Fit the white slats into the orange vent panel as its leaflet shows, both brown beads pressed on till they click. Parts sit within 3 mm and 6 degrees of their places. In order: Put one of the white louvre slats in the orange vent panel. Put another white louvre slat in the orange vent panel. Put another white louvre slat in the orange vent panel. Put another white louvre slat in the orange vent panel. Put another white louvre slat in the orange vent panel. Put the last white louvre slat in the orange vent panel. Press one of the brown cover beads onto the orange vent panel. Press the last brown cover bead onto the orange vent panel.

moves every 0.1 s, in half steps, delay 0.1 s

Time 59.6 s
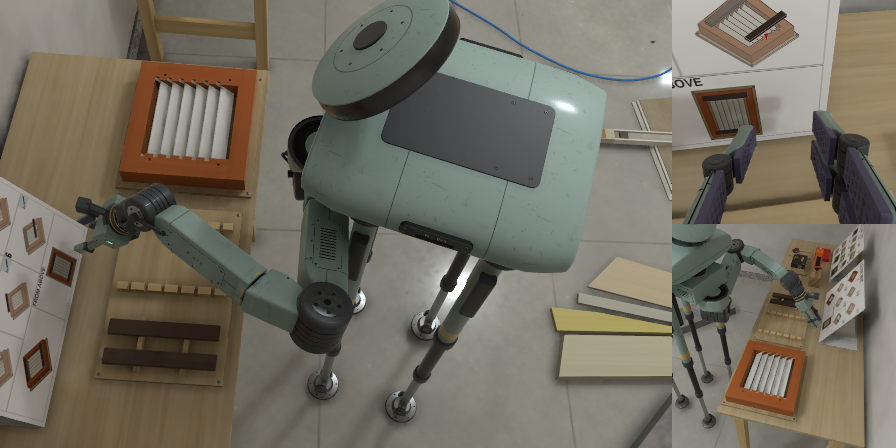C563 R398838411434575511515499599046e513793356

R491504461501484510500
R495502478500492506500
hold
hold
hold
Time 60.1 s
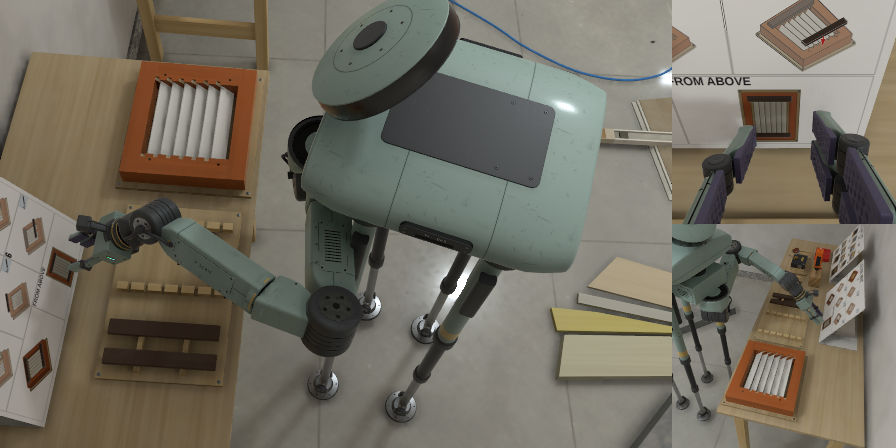C563 R396839403429570504506500600046e518795355

B497501500
B488503500
B476507500
B464510501
B454512501
B446514501
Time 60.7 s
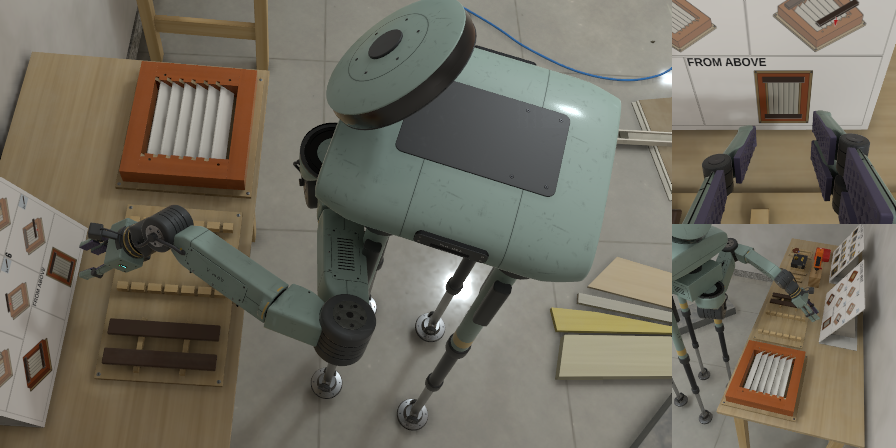C563 R404839398429570504506500600046e525795350

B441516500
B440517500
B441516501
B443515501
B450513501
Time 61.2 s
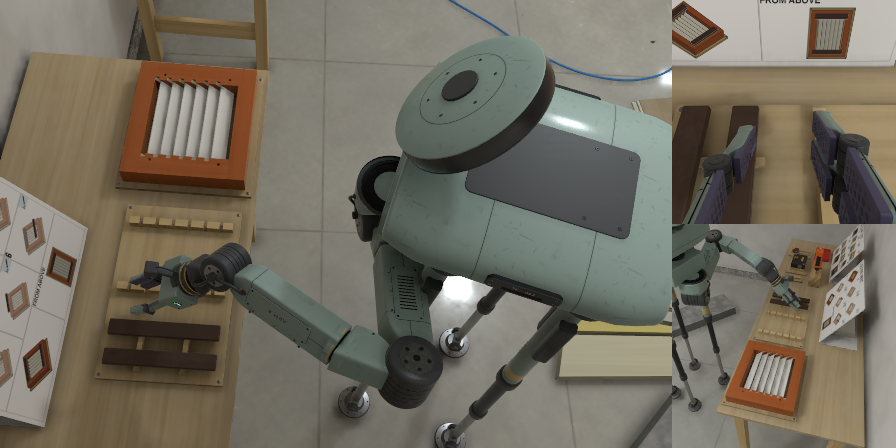C563 R431839380429570504505500600046e553795332

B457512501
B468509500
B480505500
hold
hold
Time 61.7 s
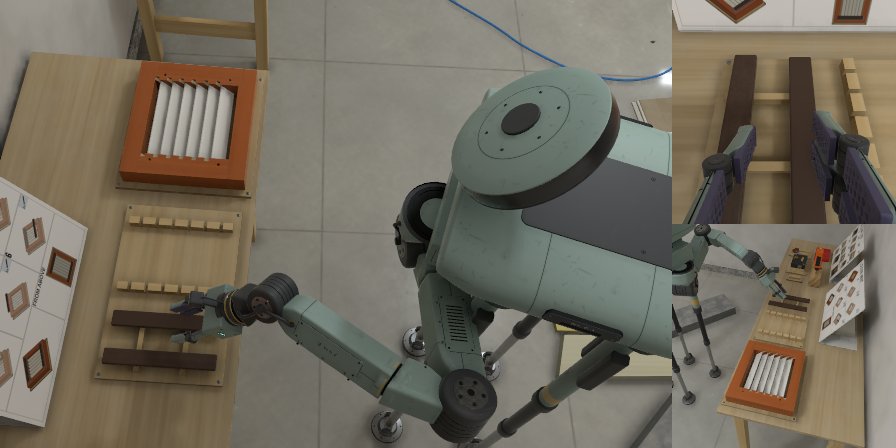C563 R450838367429570504505500600046e571795320

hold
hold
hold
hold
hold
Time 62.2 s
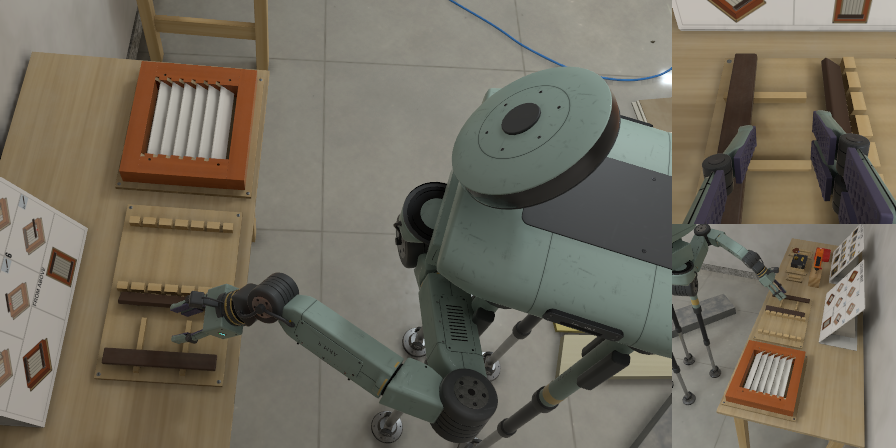C563 R450839368429570503505500600046e571795320

R497502505499500493497
R493504511499500483497
R490506513498500476500
R489506517500500472500
R488506520500500469500e428484511
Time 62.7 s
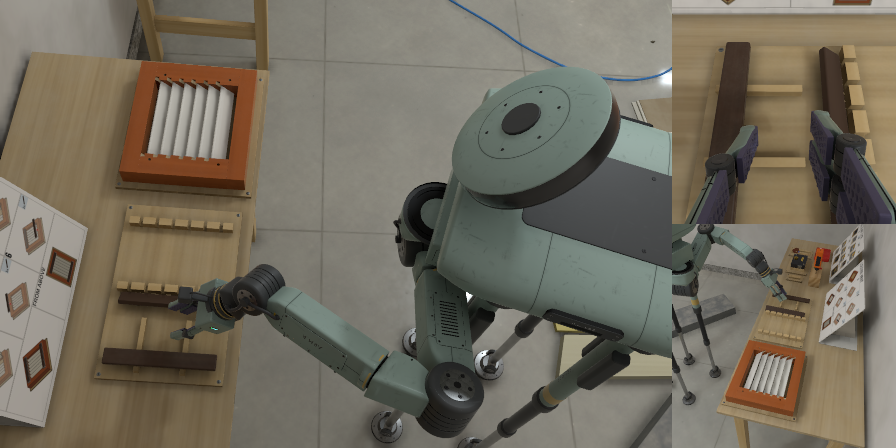C563 R448840370439579503505500600043e565790321

R488506520499502467500e420502510
R490506519497502469500e424498515
R489506517497500469500e426490521
R489506517497500469500e424498522
R488506520499500467500e420510523
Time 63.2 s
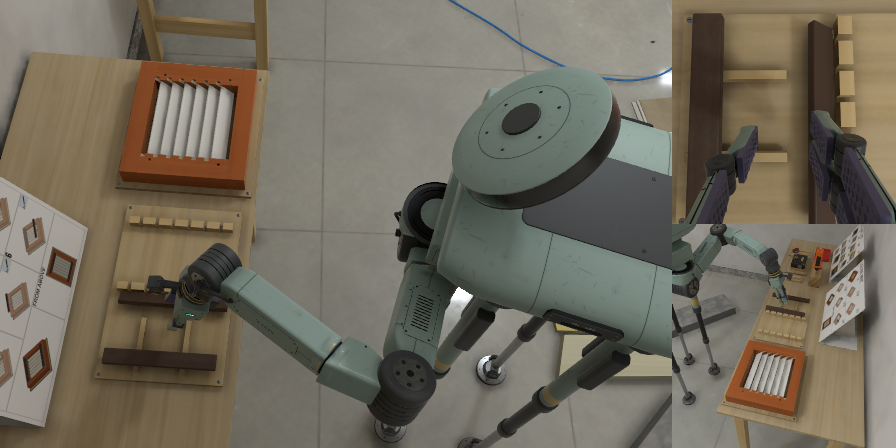C563 R445841375465594502506500600043e545788325

R488506520498500470500e425508526
R488506520497500469500
R490510519497500469500
R490514516498502473500
R493526511499502483500
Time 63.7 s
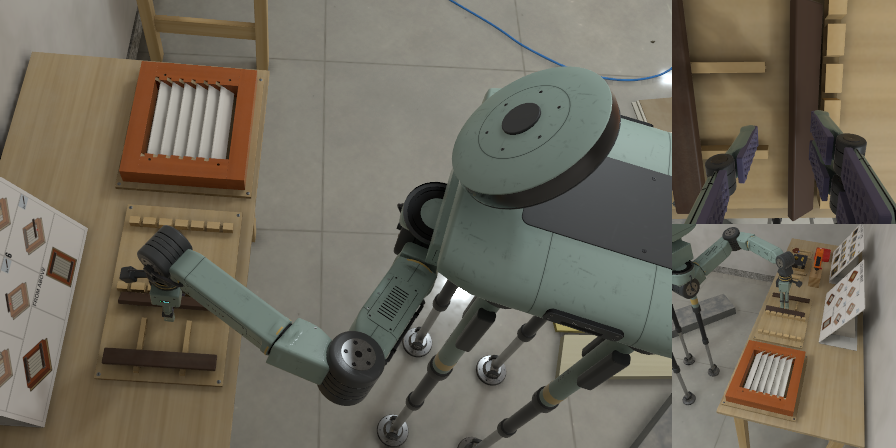C563 R442843380494600500507500600043e525788333

R498536504499500493500
R500530494
R500520487
R499510483
R498504479
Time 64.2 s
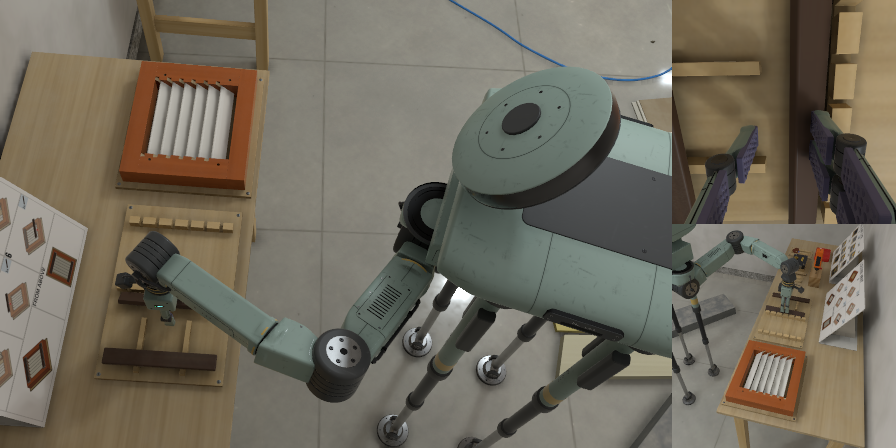C563 R441850380500600500507500600043e520791335

R498504476
R499504477
R498504486
hold
hold
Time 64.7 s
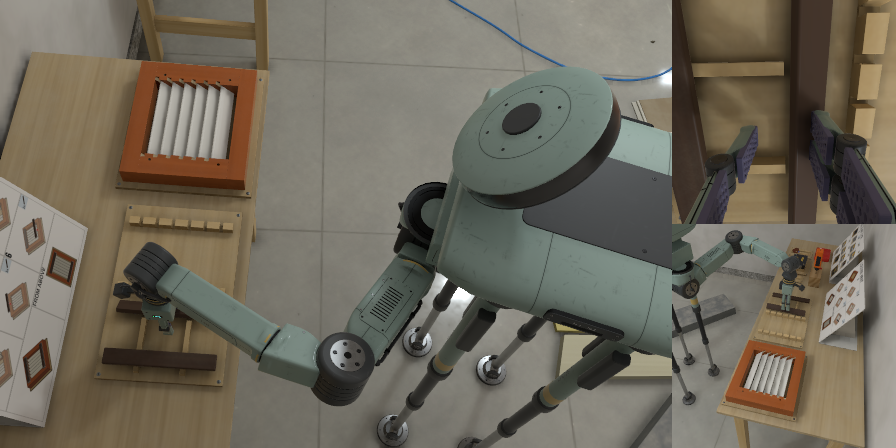C563 R441850375500600501507499600043e522792334

hold
R501502504493500501500
R501502510488500502500
R500502513487500500500
R500498513487500500500
R500496513487500500500
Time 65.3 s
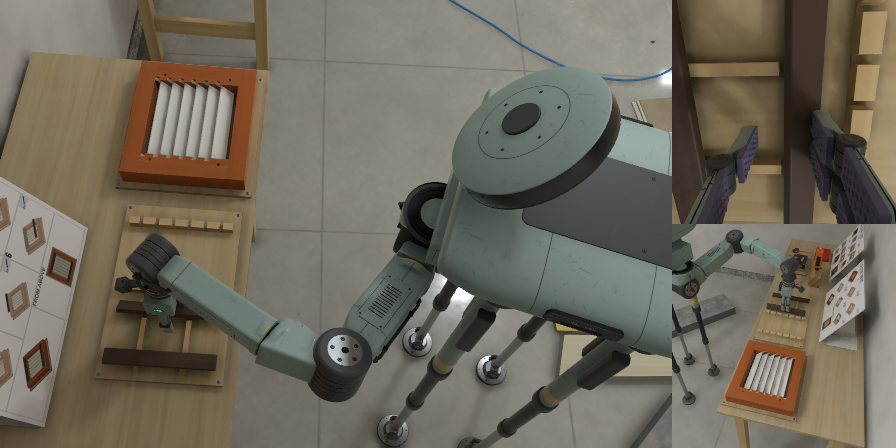C563 R441850377499600494507506600043e520790335

R499496514488500502500
R500498513488500502500e488492513
R500498513487500500500e483502511
R501504510490500501500e485508507
R500512506493500501500e488514502
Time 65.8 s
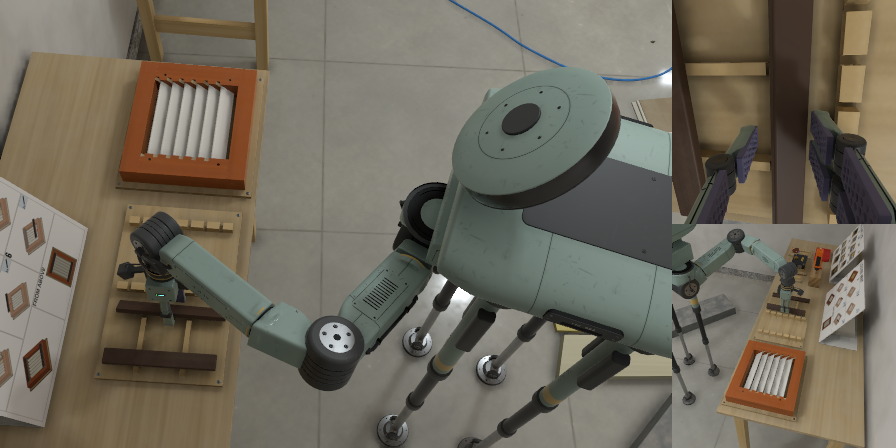C563 R441850380499598483507517598043e516787339

R500516500e493516498
R499516498
R500510497
hold
hold
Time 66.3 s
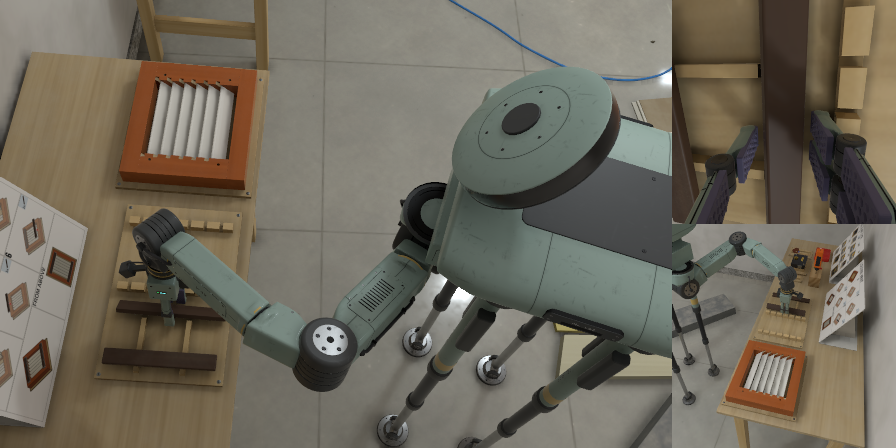C563 R441853381498598480507520598043e515790339

R500500500498500501479
hold
hold
hold
hold
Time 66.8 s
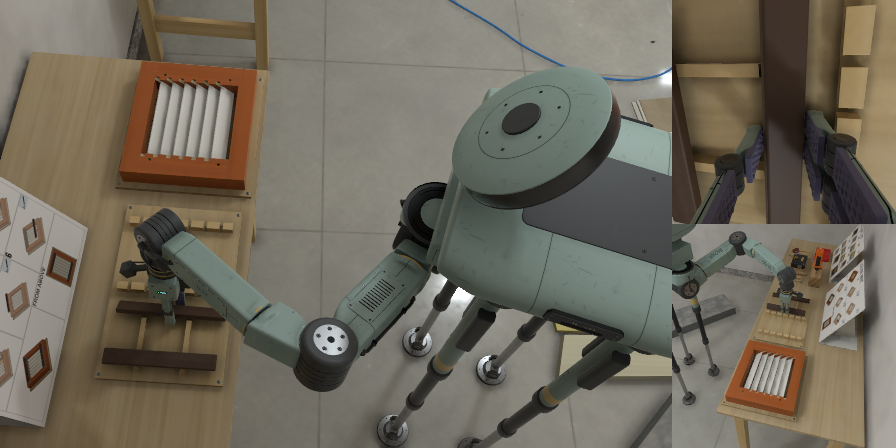C563 R441853381498598479507521597033e515790339

hold
hold
hold
R500498500
R500482500
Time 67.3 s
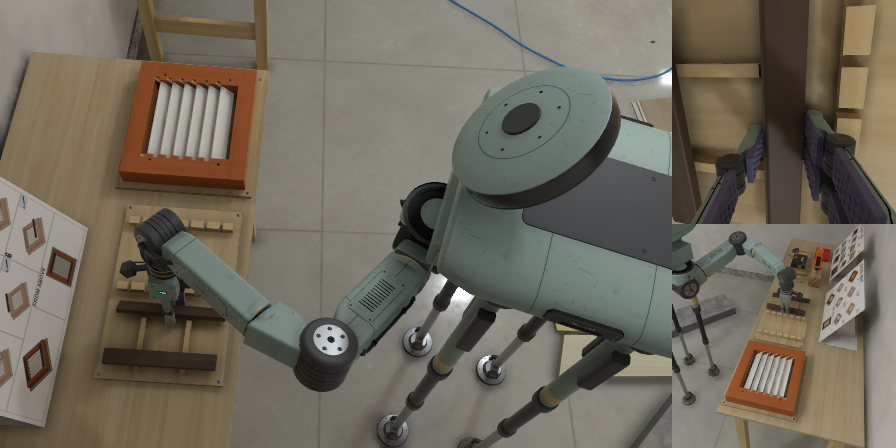C563 R441853381498598479507521597032e515790339

R500464500502500499500
R499454498504500499500
R499458496507500499500
R498476491513500500500
R497492487516500500500
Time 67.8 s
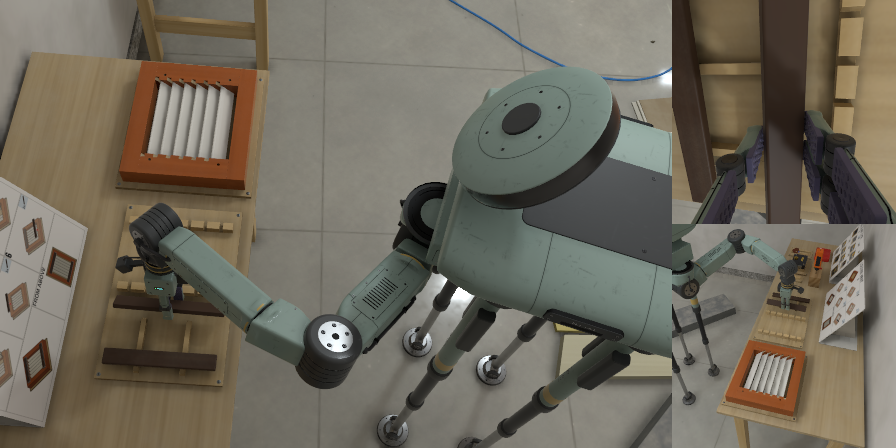C563 R441844380498598482507518598032e516787339

R496502485517500499500
R497504487519498497500
R496504485520498499500
R497506487518500500500
R496504485518500500500
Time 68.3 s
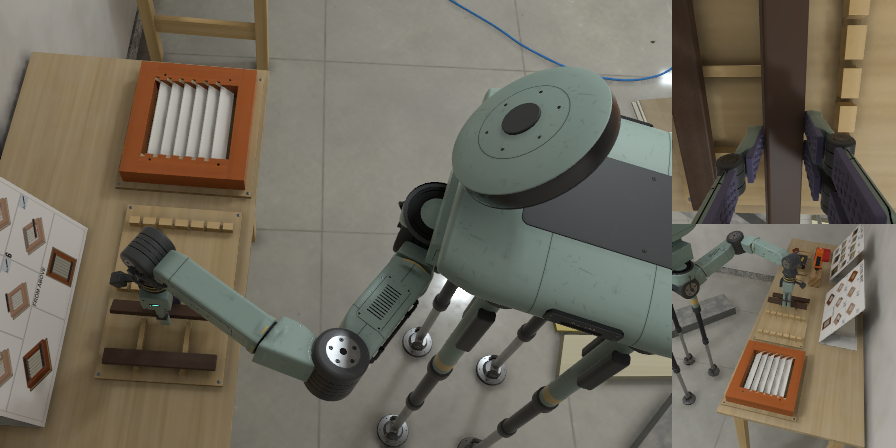C563 R440844377500600499507501600032e520792335

R497504487517500499500
R497504487517498499500
R497504487518498500500
R497504487520500499500
R498504486519500497500
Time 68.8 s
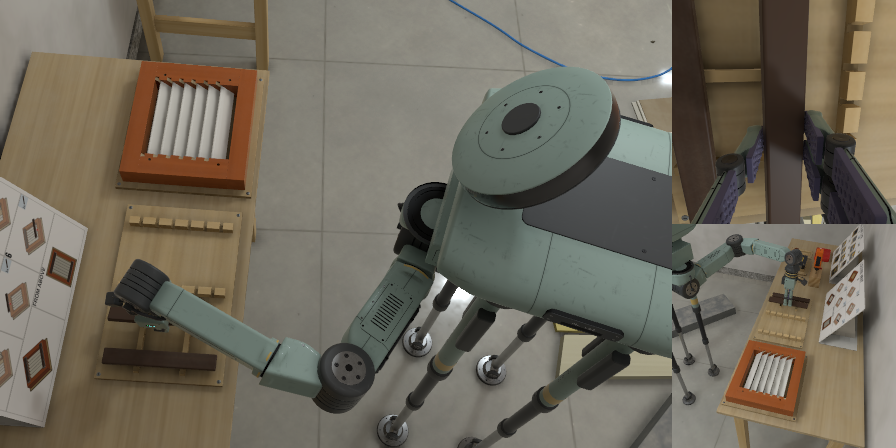C563 R439845373500599515506485599032e522799331

R497504487516500500500
R497504490513500500500
hold
hold
R500500500500500500500
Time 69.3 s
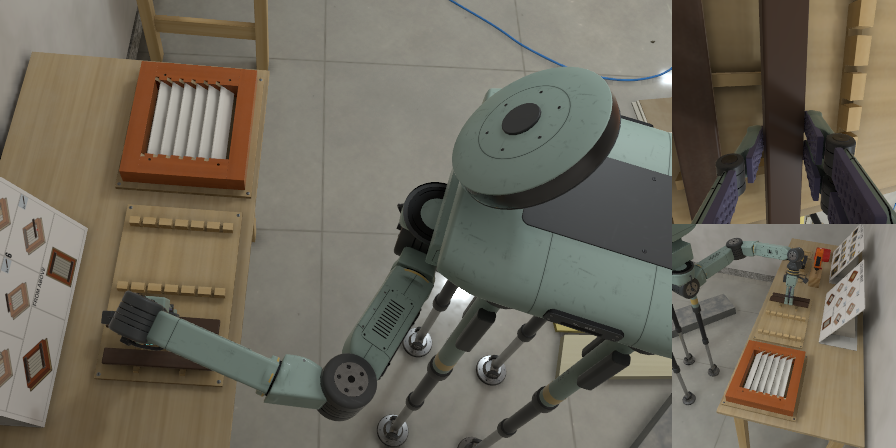C563 R439846370501596528506472596032e524804329

hold
hold
R500508500
R500518500
R500522500500498500500
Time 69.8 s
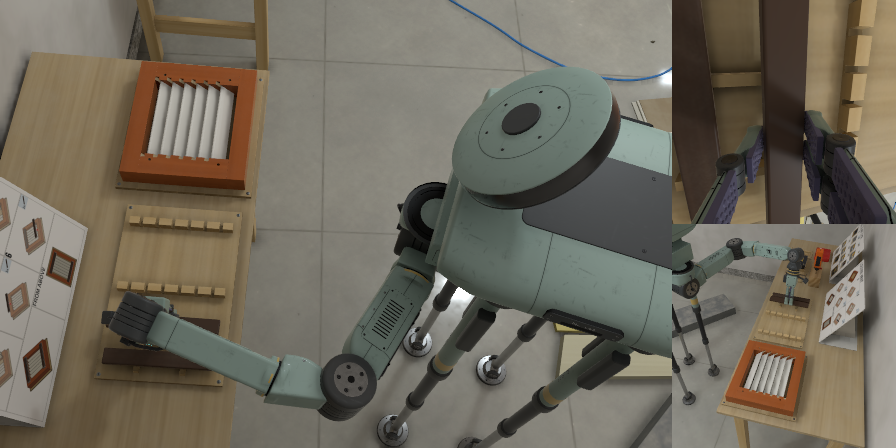C563 R439847370501596528506472596032e523804329

R500522500500498500511
hold
hold
R500500500
R502498499
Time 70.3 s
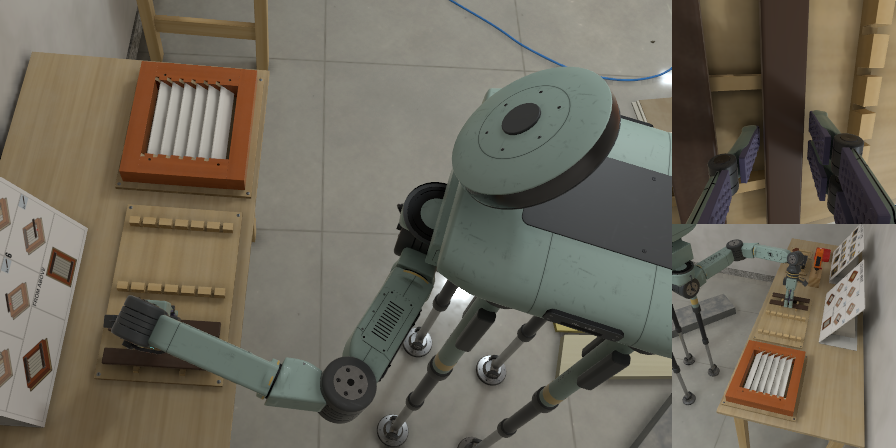C563 R438851370501596528505472596043e524806329

R500484494498500501503
R501468492498500504500
R505468496492500512500
R507478502484498519500
R507484505480496522500
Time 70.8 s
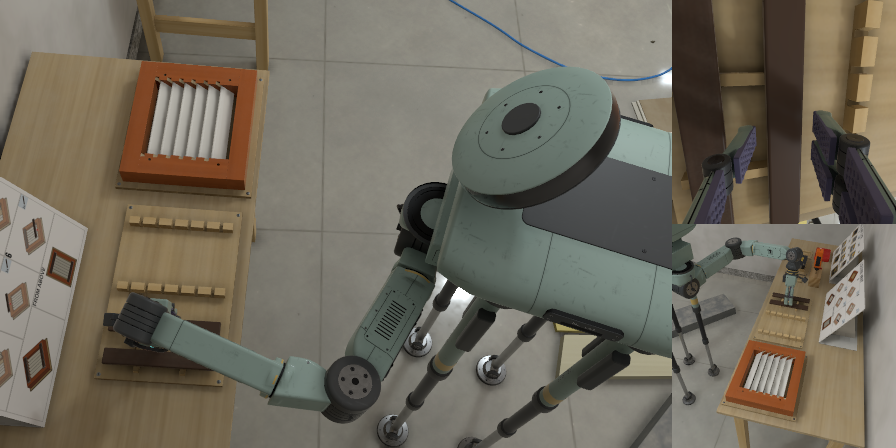C563 R439846369497597526506474596046e526803328

R507486505481496524500
R507488505481498524500
R507488505481498524500
R504488505484498519500
R504492505490498513500
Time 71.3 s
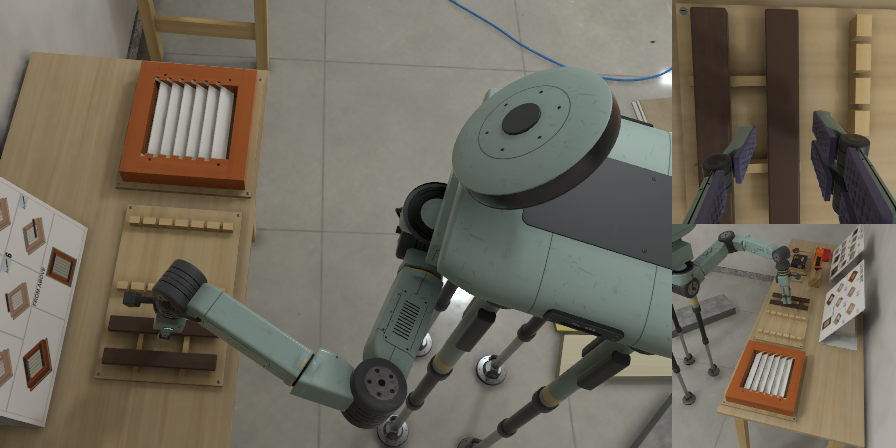C563 R441842370475596507506495600046e536797325

R501496502495498507500
hold
R500500500
hold
R500502500
R497510500
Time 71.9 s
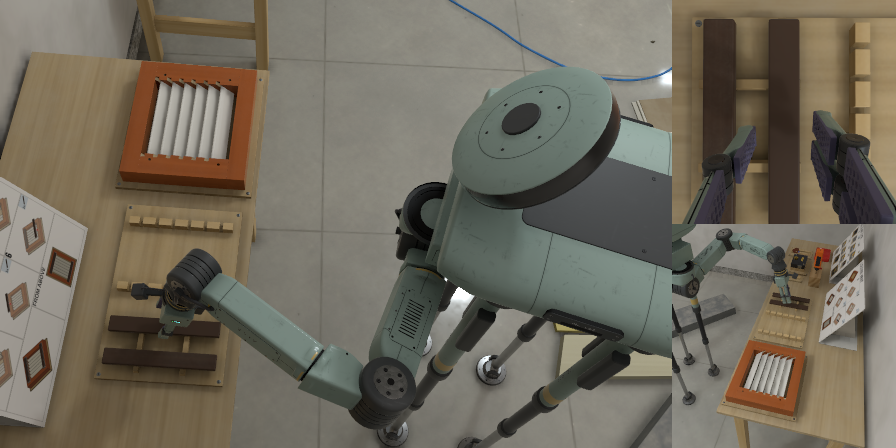C563 R441841371469595502505500600046e538795325

R494522500
R491530502
R491530502
R493526501
R494516500
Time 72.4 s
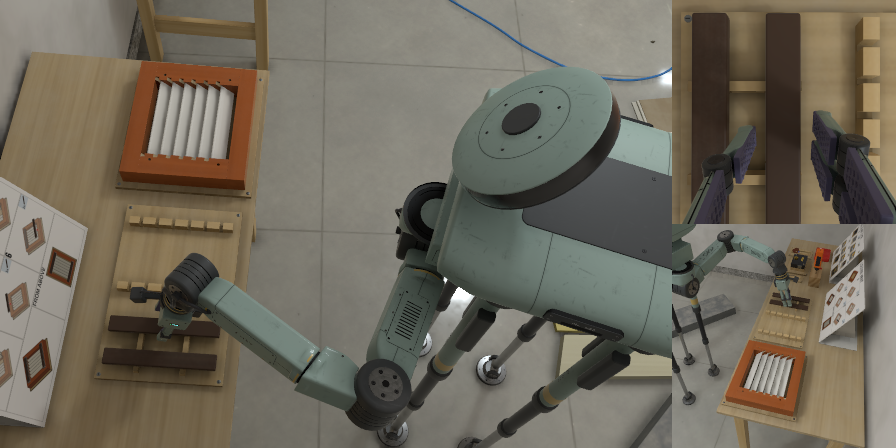C563 R440847371469595502505500600046e536798325

R497508500
hold
hold
R500500500500500500472
hold
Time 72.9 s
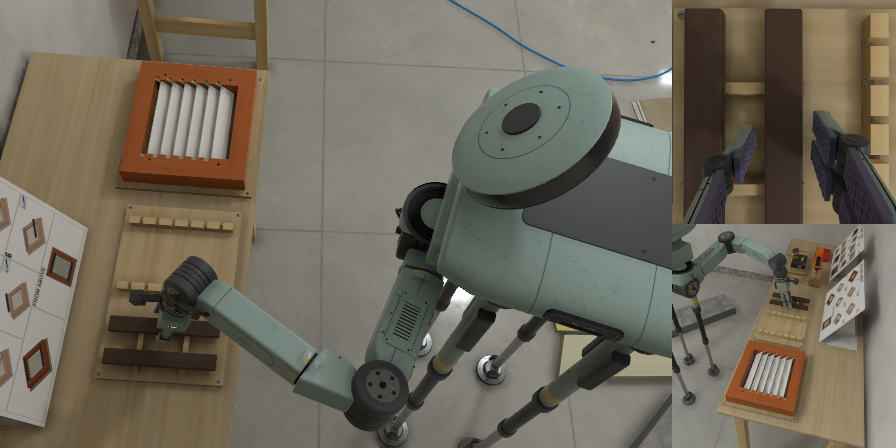C563 R439849371469595502505500600046e536799325

hold
hold
hold
hold
hold
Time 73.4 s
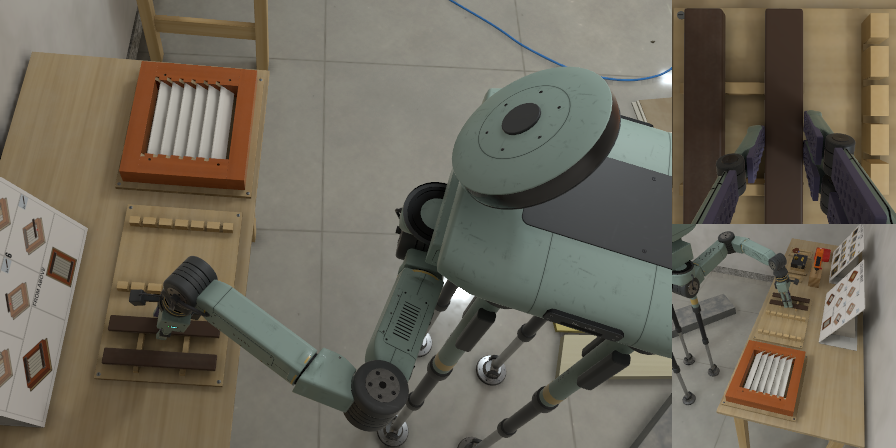C563 R439849371469595502505500600031e536799325

hold
R500496500
R501476507
R500454516
R502436530
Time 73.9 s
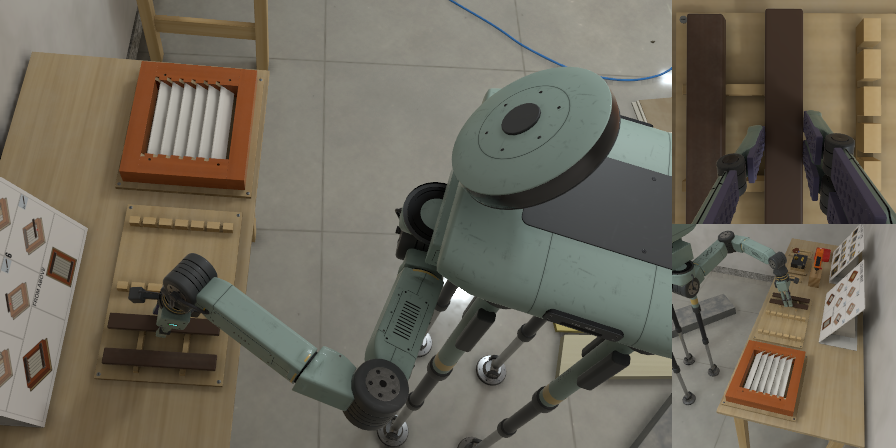C563 R439846372469595502505499600031e536798325

R502430548
R502446574
R502470595
R501488607
R502496611e434502537
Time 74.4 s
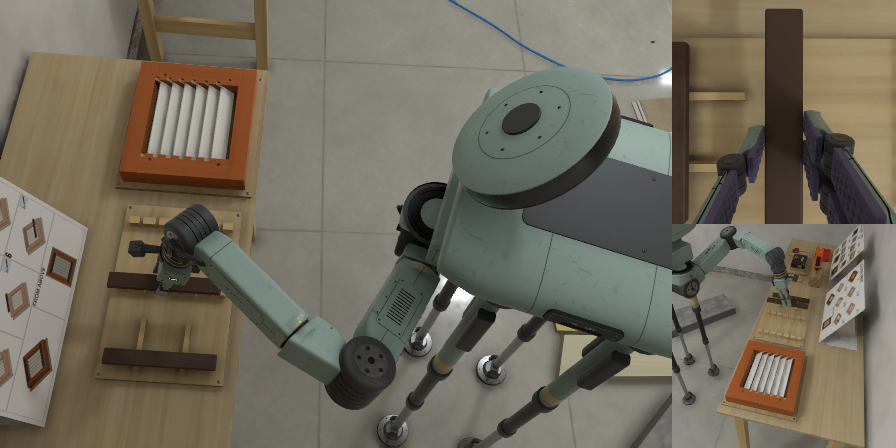C563 R440833391469595502505500600031e529788331

R503500612500500500500e427516541
R502502611e432500550
R502500614e437486558
R503498612e432502560
R503498610e429516565
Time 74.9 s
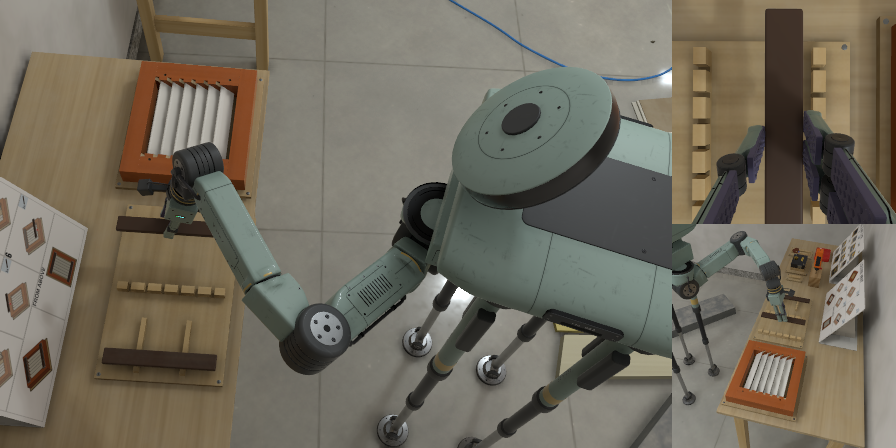C563 R440833421469595501505501600031e511787344

R502500611e436506573
R502500611e445490580
R503500610e452486582
R503508600e458496574
R501518582
